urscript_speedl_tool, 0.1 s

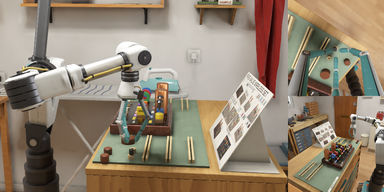R -43 442 1236, 0 100 1, -100 0 6, 27, tips 0 -20 200, 18 10 200, -17 10 200. Base. Camera 527, 0 23 97, 100 -1 0

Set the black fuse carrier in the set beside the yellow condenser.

speedl(in_tool([-0.009, -0.007, 0.067, 0.00, 0.00, 0.00]), a=5)
rq_move(216)
set_thumb([0.000, 0.000, 0.000])
set_index([0.000, 0.000, 0.000])
set_middle([0.000, 0.000, 0.000])
set_base([0.000, 0.000, 0.00])
